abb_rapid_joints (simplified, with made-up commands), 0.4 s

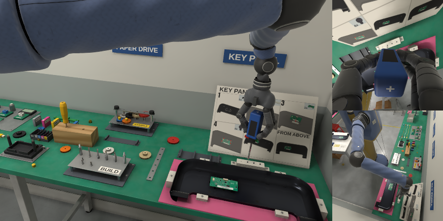R joints 107 61 -129 74 -70 13 -148, 771 -731 172, -2 -2 -100, -33 -94 3, 36, tips 0 -28 176, 15 30 178, -15 30 178. Torso joints 803. Base. Camera -143 -681 680, 84 29 -45, 33 -94 2
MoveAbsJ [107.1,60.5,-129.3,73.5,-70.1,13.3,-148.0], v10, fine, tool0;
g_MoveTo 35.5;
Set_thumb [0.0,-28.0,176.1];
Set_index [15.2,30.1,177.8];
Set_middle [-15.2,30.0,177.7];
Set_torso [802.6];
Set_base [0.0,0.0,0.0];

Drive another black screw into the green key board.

MoveAbsJ [106.9,60.5,-129.3,73.5,-69.9,13.3,-147.8], v10, fine, tool0;
g_MoveTo 20.7;
Set_thumb [0.0,-0.8,165.1];
Set_index [15.2,7.3,170.0];
Set_middle [-15.2,7.9,171.0];
